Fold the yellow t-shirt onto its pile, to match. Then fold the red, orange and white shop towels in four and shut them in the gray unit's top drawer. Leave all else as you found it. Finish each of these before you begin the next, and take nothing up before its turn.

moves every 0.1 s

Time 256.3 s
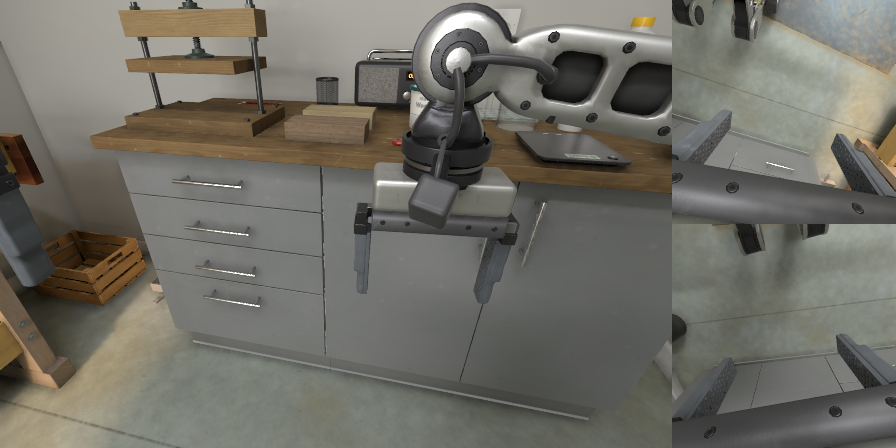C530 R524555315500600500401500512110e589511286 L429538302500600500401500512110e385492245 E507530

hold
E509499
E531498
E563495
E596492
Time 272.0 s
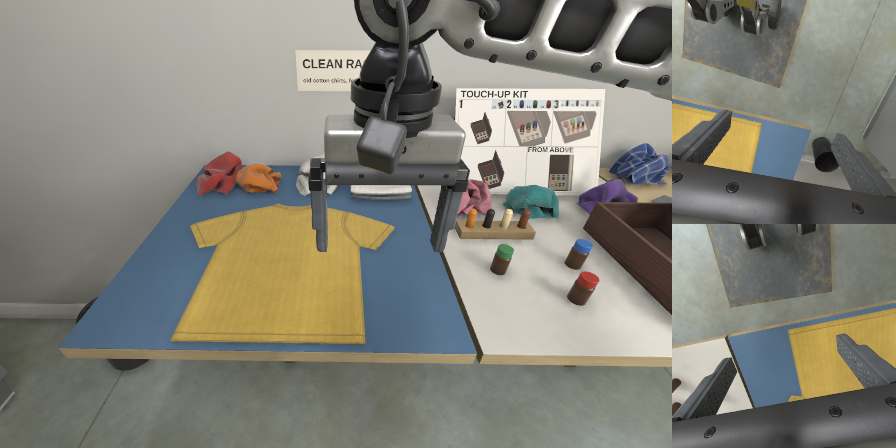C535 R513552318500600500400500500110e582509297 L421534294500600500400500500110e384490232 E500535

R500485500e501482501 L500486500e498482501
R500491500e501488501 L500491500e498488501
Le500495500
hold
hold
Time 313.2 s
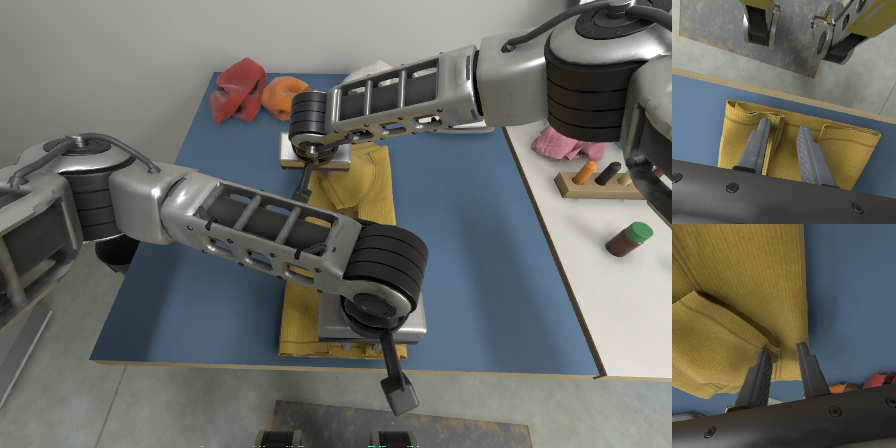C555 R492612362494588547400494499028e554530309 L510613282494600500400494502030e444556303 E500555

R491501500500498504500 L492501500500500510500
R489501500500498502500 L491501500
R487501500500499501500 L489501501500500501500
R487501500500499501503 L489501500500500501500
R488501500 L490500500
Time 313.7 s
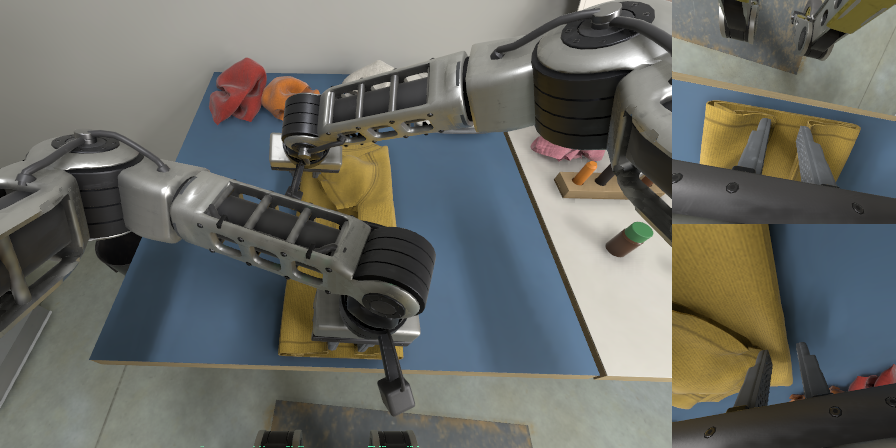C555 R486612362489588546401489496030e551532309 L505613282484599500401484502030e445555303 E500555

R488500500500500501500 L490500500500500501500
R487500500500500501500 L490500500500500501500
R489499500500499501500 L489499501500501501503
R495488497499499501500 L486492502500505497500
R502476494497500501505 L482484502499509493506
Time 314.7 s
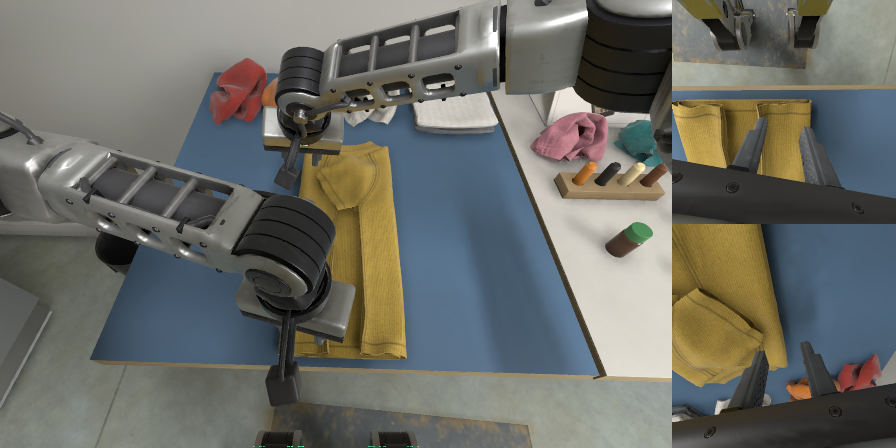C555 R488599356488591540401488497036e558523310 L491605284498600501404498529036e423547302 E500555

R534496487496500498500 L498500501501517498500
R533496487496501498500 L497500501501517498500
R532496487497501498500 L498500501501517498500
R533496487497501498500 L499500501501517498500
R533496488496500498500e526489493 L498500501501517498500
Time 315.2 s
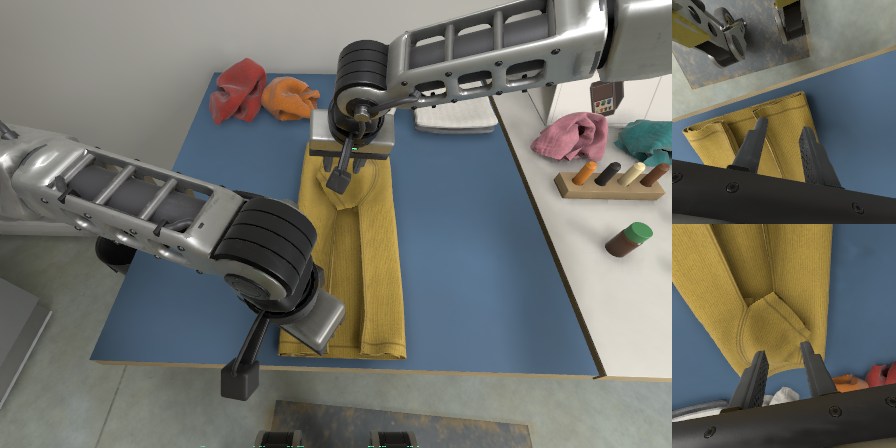C555 R506597349491593535400491498036e574518308 L490605284503600503418500557036e419545302 E500555

R533497488496500498500 L497500501501517498500
R532496487497501499503 L498500501501517498503
R533496487497501498500 L498500501501517498500
R533496487496500498500 L498500500501517498500
R533496487496500498500 L498500500501517498500e493493499
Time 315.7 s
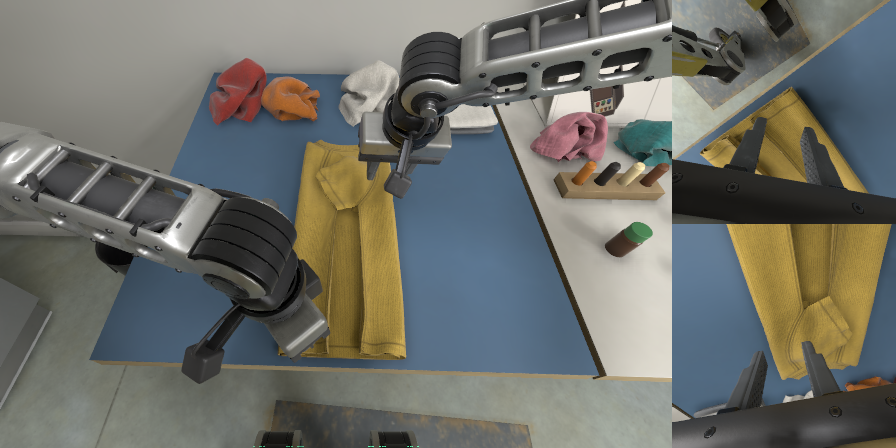C555 R523594343494595529400494499039e589514302 L489605285508600503440502580039e415542301 E500555

R533496487497501498500 L498500501502517498500
R532496488497501498500 L498500501501517498500
R532496487496501498500 L498500500501516498500
R533495487496501498500 L498500500501516498500
R533496487496500499500 L498500500501517497500
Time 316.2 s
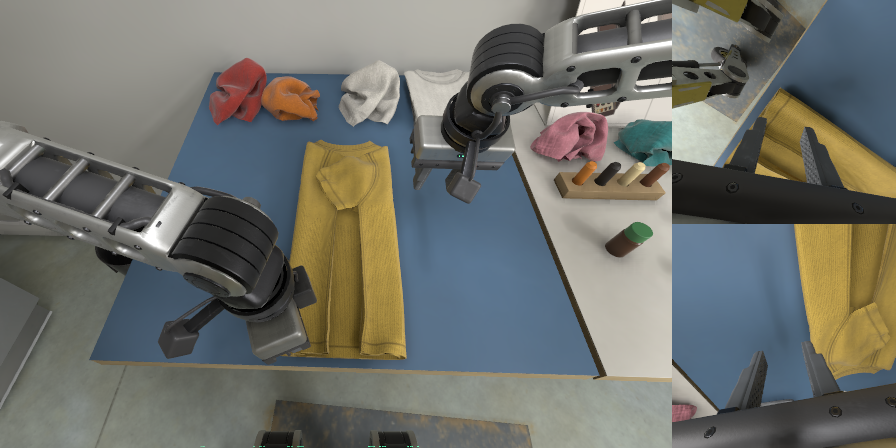C555 R541592336497597523400497501039e603512293 L488605285512599503468501595039e412539300 E500555

R533496487497500499500 L498500500501517497500
R533496488497501498500e522496478 L498500500501517498500
R532496488496501498500e519496479 L498500500501517498500
R530496488497500498500 L498500501501516498500
R519498492498500499500 L499500500501510499500
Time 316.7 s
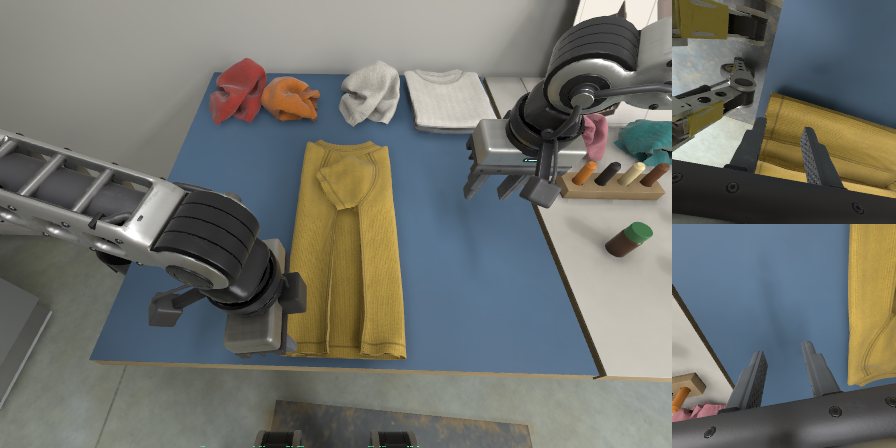C555 R558590329500598518400499502039e615511281 L487605285517598500499500600039e408537298 E500555

R507499497 L499500500
hold
hold
hold
R498501499
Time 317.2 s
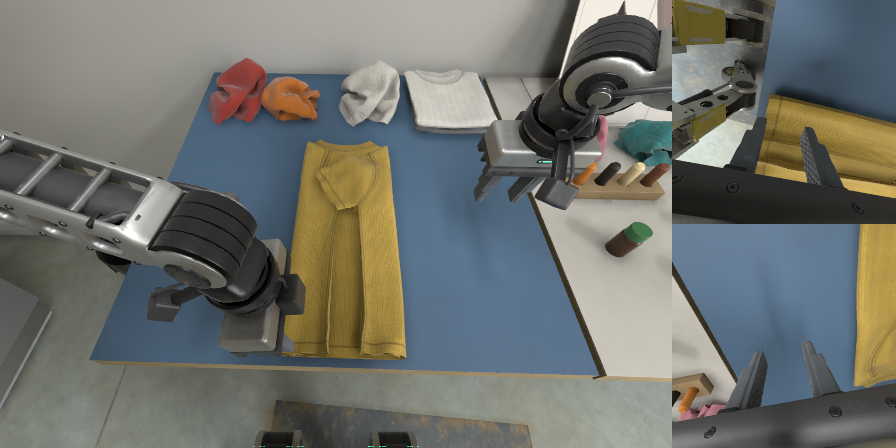C555 R560590328500599517400499502039e616512280 L486605285517598500502500600039e407536298 E500555

R493501497499502503500
R487502494497503506500
R480502490496505510500e499500501
R473502486494507513500e498499502
R467500483492509516500e500502501
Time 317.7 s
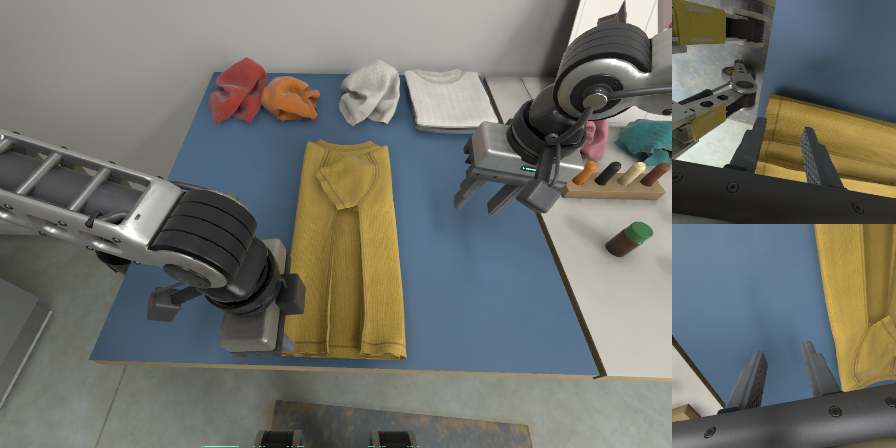C555 R550590323485598510402484511039e615512280 L486604285517598500502500600039e407536298 E500555

R461498481490511519500e498505503
R456494479488513521500e500505502
R452489477485516523500e500505502
R449484476482519525500e498505503 L500500500
R448479478479521526500e497506504
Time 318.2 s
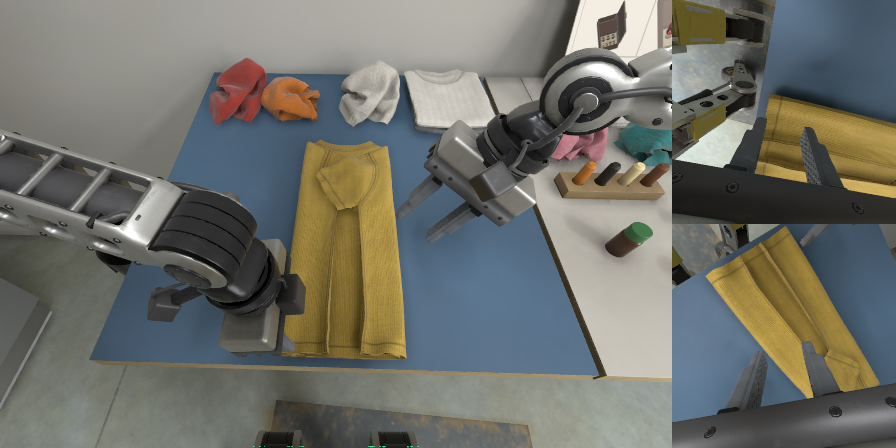C555 R525585311447585496424455546039e614514282 L486605285517599500502500600039e407536298 E500555

R449474481476523526500e499507503
R451468485473526526500e500508502
R454464490470529526500e499509503 Le499498501
R459463496466530525500e499508503
R465464503463531523500
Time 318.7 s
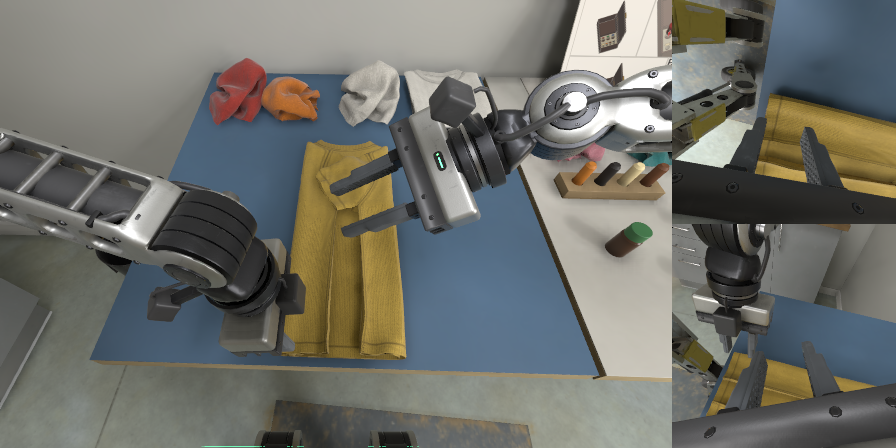C555 R501568306412548496481472594039e613518284 L486605285517598500502500600039e407536298 E500555

R472468510460532521500
R480474515458533520500
R488482520456534518500
R494492522454534515500
R500503521453534512500e497509504
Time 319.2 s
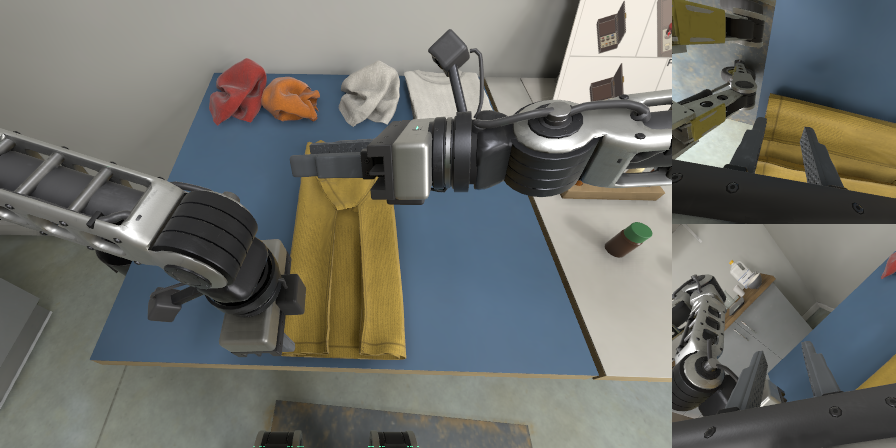C555 R493558316407527526536551578039e612523286 L486605285517599500502500600039e408536298 E500555

R506513518453533509500e499511502
R512523514453533507500
R516530509453533505500
R519536503454533503500
R522538496456533500500
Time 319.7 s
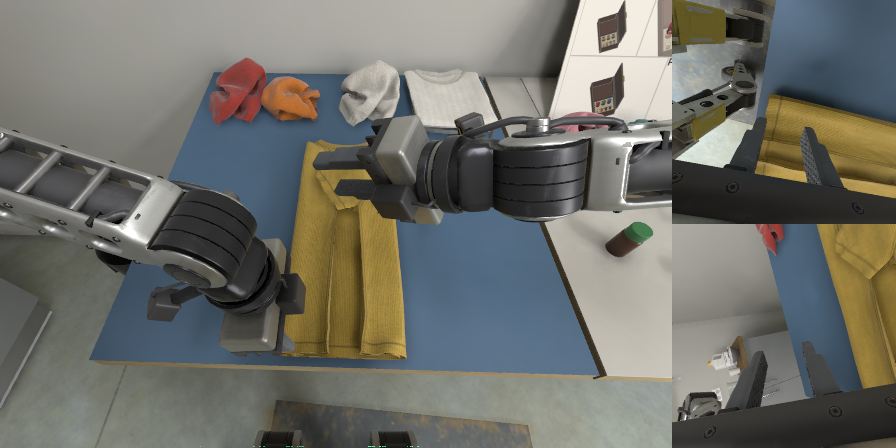C555 R501572320427551546550585484039e611527287 L486604285517598500502500600039e408536298 E500555

R524538488457532498500
R525537481460531496500e498509502
R525534475464529494500
R525530471467526492500
R524524468470523491500
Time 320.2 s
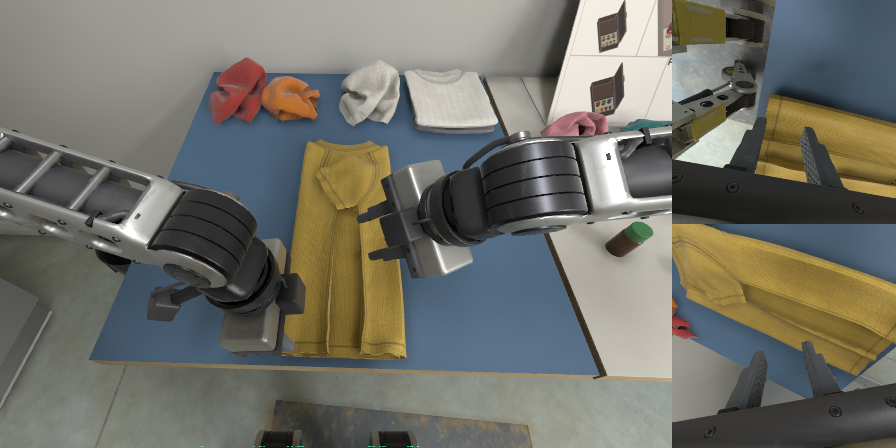C555 R514590308456585531527545415039e609531288 L486604285517599500502500600039e407536298 E500555

R523520467474520490500
R521515469478518490500e497505502
R519511472481515490500e498507501
R516508475484512491500
R513505479488509493500
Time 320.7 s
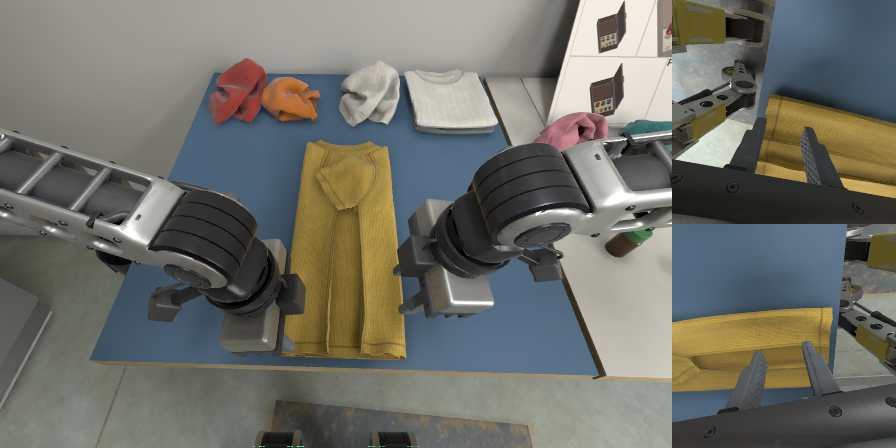C555 R524597293477597507504508400039e608533289 L486605285517598500502500600039e407536298 E500555

R510503484491507494500
R507502489494505496500
R503501495497502498500
R502500498
hold
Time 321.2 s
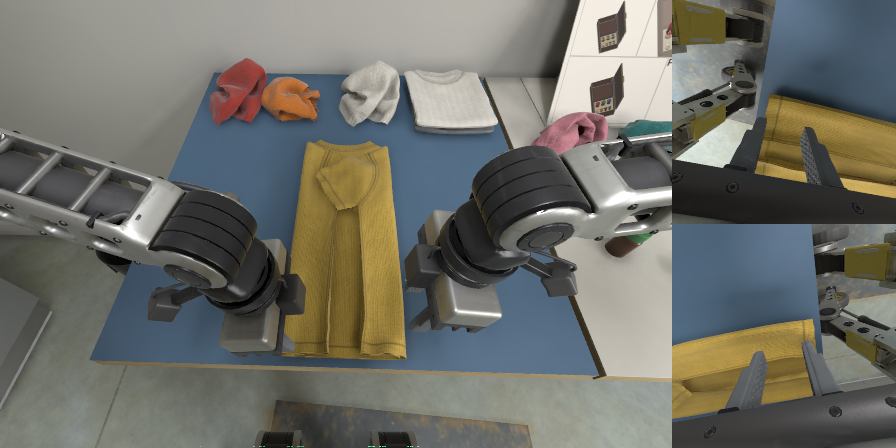C555 R527597289482598501498500400039e608534289 L486605285517598500502500600039e407536298 E500555

hold
hold
R493514493502500498500 L502506498503500502500
R487527486505500496500 L504512496506500503500
R485533482507500495500 L505515495507500504500
R486530484507501495500 L504514496507500504500
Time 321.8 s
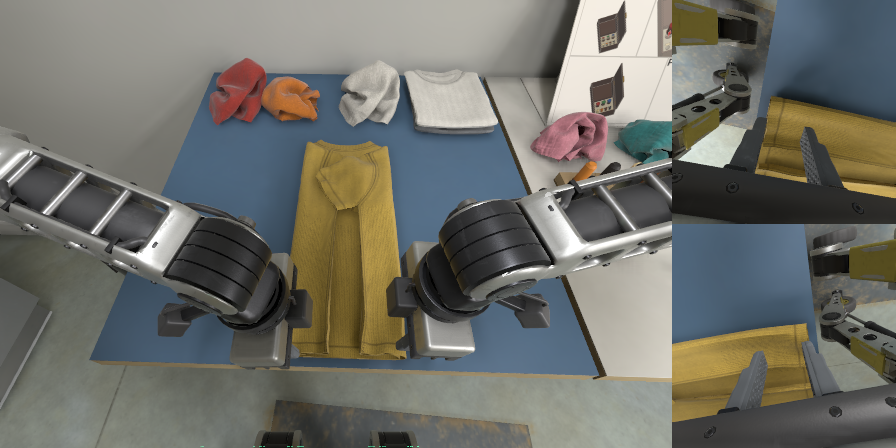C555 R522606284487599507499506400039e600541294 L488609284514599506502493600039e413539300 E500555

R491522490 L503512497504500503500
R496513496502500499500 L501510499
R500509499 L501509500
R500508500 L501508500
R500507500 L500507500
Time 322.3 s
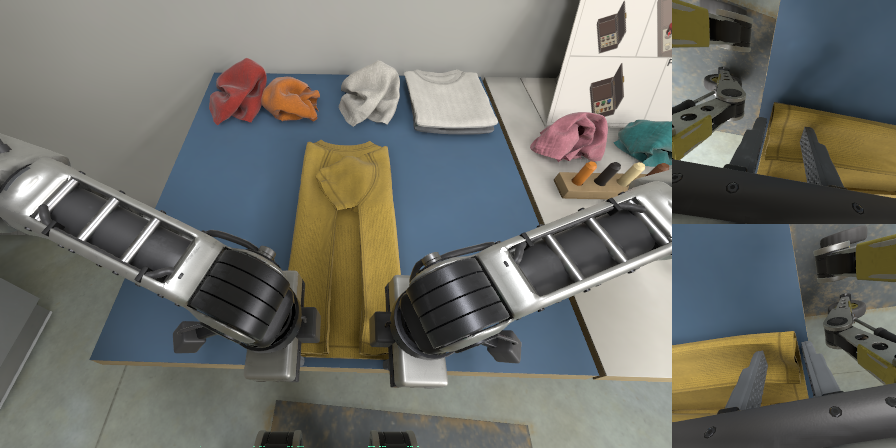C555 R520614282490599511498511401039e594548296 L489614283511599510502490599039e417544301 E500555

R499505500 L500505500
R500504500 L500504500
R500504500 L500504500
hold
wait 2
R500501502 L500501501
